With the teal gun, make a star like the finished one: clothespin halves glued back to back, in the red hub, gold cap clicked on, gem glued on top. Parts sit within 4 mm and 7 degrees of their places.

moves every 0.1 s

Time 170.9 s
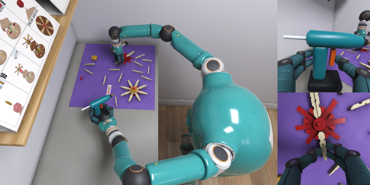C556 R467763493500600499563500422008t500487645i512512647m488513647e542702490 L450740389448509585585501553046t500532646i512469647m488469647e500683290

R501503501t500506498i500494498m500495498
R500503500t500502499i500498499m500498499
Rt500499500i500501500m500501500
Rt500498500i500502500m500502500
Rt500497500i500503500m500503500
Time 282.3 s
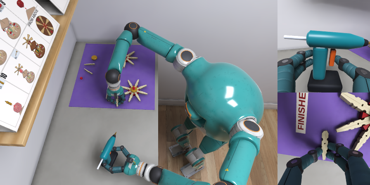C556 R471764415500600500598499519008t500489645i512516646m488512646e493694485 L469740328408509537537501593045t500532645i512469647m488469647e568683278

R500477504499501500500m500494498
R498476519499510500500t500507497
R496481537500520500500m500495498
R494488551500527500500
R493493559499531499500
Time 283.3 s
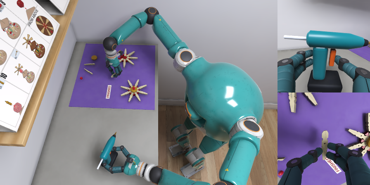C556 R464753462500600499578499437008t500489645i512516647m488512646e520688512 L469740328408509537538501593045t500532645i512469647m488469647e568683278

R493504561501532500500
R493505562501532499500e520500510
R493506560500532500500e516502508
R494506555500529500500e512501506
R495505549500526500500
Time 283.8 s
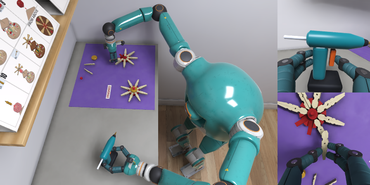C556 R460755491500600499534499406008t500489645i512516647m488512646e530688517 L469740328408509537538501593045t500532645i512469647m488469647e568683278

R496504535500519500500
R498503523501512500500
R498501510
R499501503
R500500500500500500500
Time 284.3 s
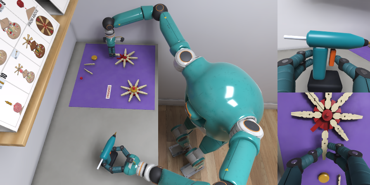C556 R458757505500600499509499400008t500489645i512516647m488512646e531687517 L469740328408509537538501593045t500532645i512469647m488469647e568683278

hold
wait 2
Rm500495499
R499503499
R498510498501501500500
R497515497501502500500
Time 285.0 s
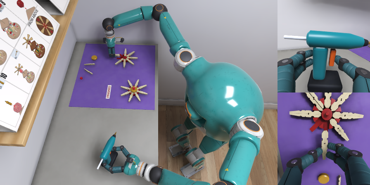C556 R458759504500600499508499400008t500489645i512516647m488512646e530687517 L469740328408509537537501593045t500532645i512469647m488469647e568683278

R498513498
R501508499
R506504500
R509501500
R509500500
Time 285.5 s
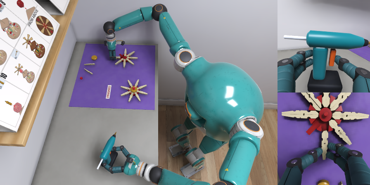C556 R459763504500600500507500400008t500489645i512516647m488512646e531687517 L469740328408509537538501593045t500532645i512469647m488469647e568683278

R509500500
R509500500
R507500500
R503502500
R501504500t500504498i500497499m500497499
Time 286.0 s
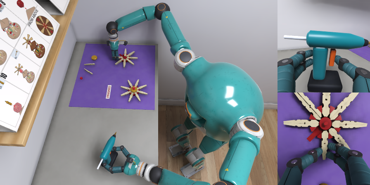C556 R463763504500600500507500400008t500489645i512516647m488512646e534687518 L469740328408509537538501593045t500532645i512469647m488469647e568683278

Rt500501500i500499500m500499500
Rt500499500i500501500m500501500
Rt500497500i500503500m500503500
Rt500496500i500504500m500504500
Rt500496500i500504500m500504500
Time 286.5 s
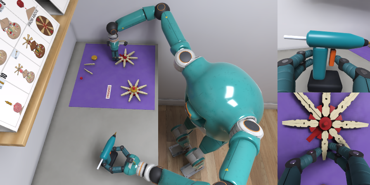C556 R463764504500600500507500400012t500487645i512518647m488514647e534687518 L469740328408509537537501593045t500532645i512469647m488469647e568683278

Rt500495500i500502500
Ri500499500m500502500
Ri500498500
hold
hold
hold
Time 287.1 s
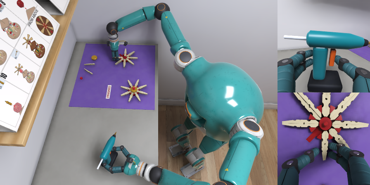C556 R463764504500600500507500400020t500481645i512519647m488518647e534687518 L469740328408509537538501593045t500532645i512469647m488469647e568683278

R499488499
R496476497500502500500t500501500i500499500m500499500
R482475489500510500500
R465480480500519500500i500499500
R453488473500524500500
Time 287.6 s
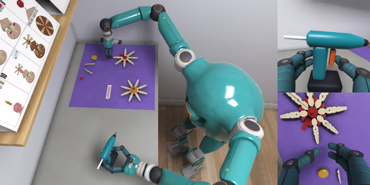C556 R452754497500600500488500401018t500482645i512518647m488517647e528687516 L469740328408509537537501593045t500532645i512469647m488469647e568683278

R448495470500527500500
R447500470500528500500
R448503470500528501500e450512462
R451505471500526501500
R457504475500522501500
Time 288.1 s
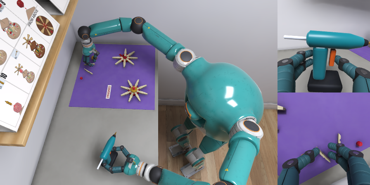C556 R425755481501600500442500418018t500482645i512517647m488517647e501694497 L469740328408509537537501593045t500532645i512469647m488469647e568683278

R469505483500517501500
R480503489501511501500
R490501495501505501500
hold
hold
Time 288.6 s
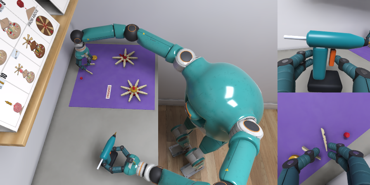C556 R418756476500600500432500427018t500482645i512517647m488517647e492697486 L469740328408509537537501593045t500532645i512469647m488469647e568683278

hold
hold
R497508499
R495515497500499500500
R496517497
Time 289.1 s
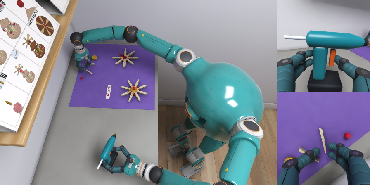C556 R416760476500600500432500426018t500482645i512517647m488517647e491698484 L469740328408509537537501593045t500532645i512469647m488469647e568683278

R498514499500499500500t500504500i500495500m500496500
R499511500t500505500m500495500
R500510500t500505500i500494500m500495500
R500506500t500505500i500494500m500495500
R500502500t500505500i500494500m500495500
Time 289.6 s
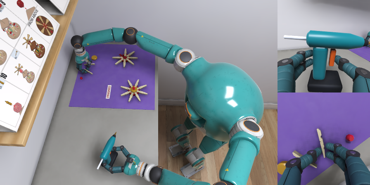C556 R416765476500600500433500426007t500487646i512512647m488512647e490701484 L469740328408509537538501593045t500532645i512469647m488469647e568683278

R500502500500500500500t500505500i500494500m500495500
R501502501t500505500i500494500m500494500
Rt500502499i500498499m500498499
Rt500505497i500495497m500496497
Rt500508495i500492496m500494496
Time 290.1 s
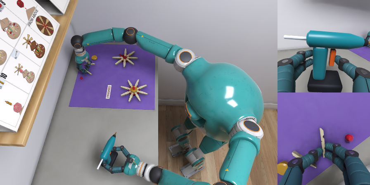C556 R416765475499600500433499426002t500490645i512510647m488508647e491701484 L469740328408509537537501593045t500532645i512469647m488469647e568683278

Rt500508496
R501500501m500495498
R501489501
R502477498500498500500
R508471488500488500500
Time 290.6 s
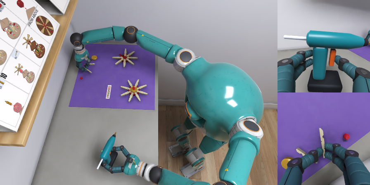C556 R417758475500600500435500424001t500491645i512509647m488508646e491699484 L469740328408509537538501593045t500532645i512469647m488469647e568683278

R516472476500477500500
R523475464500466500500
R529478455501459500500
R532481450501460500500
R532483450500465499500e506488503
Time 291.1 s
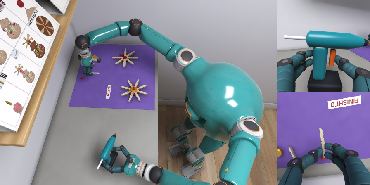C556 R431746453499600500495500400001t500491645i512509647m488508646e497692491 L469740328408509537538501593045t500532645i512469647m488469647e568683278

R530486452500466499500e502489498
R528488456500465499500e499495496
R526491460500459499500e497497494
R524490462500453500500e495498492
R525490460501450500500e494497489
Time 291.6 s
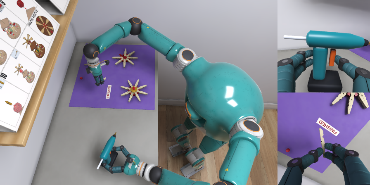C556 R445740433499600500558501419001t500491645i512509647m488508646e496688488 L469740328408509537538501593045t500532645i512469647m488469647e568683278

R527491458501450500500
R529491455501450500500
R530490453501450499500
R531490451501449499500
R533490448501449500500
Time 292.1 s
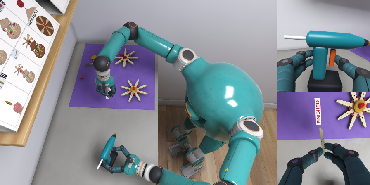C556 R461735409499600501600501500001t500491645i512509647m488508646e490687477 L469740328408509537537501593045t500532645i512469647m488469647e568683278

R533490448501450500500e488493464
R534490448501449500500
R534490449501449500500
R532491450501451500500
R526491456501454500500
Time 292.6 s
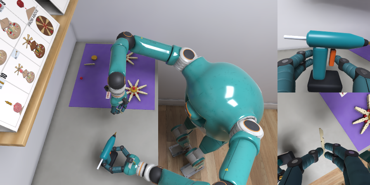C556 R481729379498600501552500586001t500491645i512509647m488508646e485685455 L469740328408509537537501593045t500532645i512469647m488469647e568683278

R519493463501460500500
R509495461500475500500
R499497458
R494499464e504497464
R492500473e505496475
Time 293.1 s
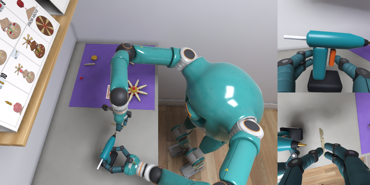C556 R483728359498600501524499597001t500491645i512509647m488508646e486684434 L469740328408509537537501593045t500532645i512469647m488469647e568683278

R493500481e504498482
R495500487e502502486
Re501500493
hold
R500501500
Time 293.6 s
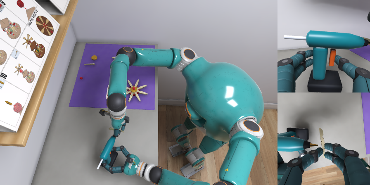C556 R482728355498600500524500597001t500491645i512509647m488508646e487684428 L469740328408509537538501593045t500532645i512469647m488469647e568683278

R500499500
hold
hold
R502500500500497500500
R504500499500494501500
hold
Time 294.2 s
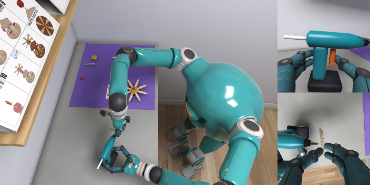C556 R482728354497600500519500598001t500491645i512509647m488508646e487684428 L469740328408509537538501593045t500532645i512469647m488469647e568683278

hold
hold
Lt500492499i500508498m500507499
Lt500489498i500510497m500509498
hold
hold
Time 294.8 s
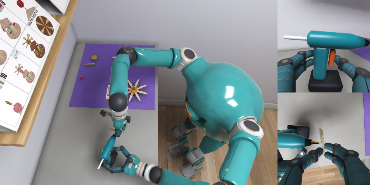C556 R482728354497600500519500598001t500491645i512509647m488508646e487684428 L469740328408509537537501593043t500531646i512471646m488471647e568683278

hold
Lt500491498i500507499
Lt500493498i500506499m500506499
Lt500494499i500505499m500505499
Li500505499m500504499
